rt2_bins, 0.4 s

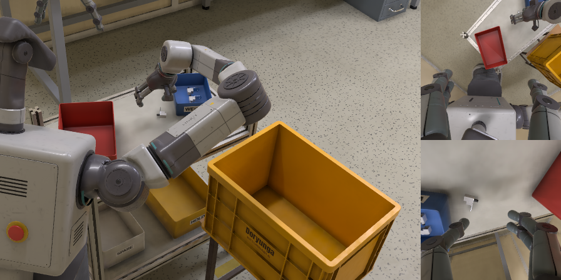R 724 -187 737, 20 35 -92, -59 79 17, 66, tips 0 -47 146, 12 37 147, -12 35 147. L 489 -41 1132, 0 0 -100, 0 -100 0, 126, tips 0 75 145, 12 -74 147, -12 -74 147. Camera -649 -521 1879, 73 7 -68, 17 -98 7

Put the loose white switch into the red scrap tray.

0 133 122 129 109 142 159 147 128 130 128 128 128 128 128 124 128 128 128 128 128 128 128 0 128 128 128 128 128 128 128 128 128
